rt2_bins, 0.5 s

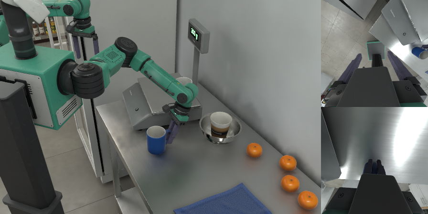R 297 -399 33, -26 26 -93, -71 -70 0, 14. L 391 3 310, 0 0 -100, 0 -100 0, 80. Camera -617 -675 878, 77 26 -58, 32 -95 0

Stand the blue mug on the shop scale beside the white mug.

0 143 132 180 127 127 162 254 128 128 128 128 128 128 0
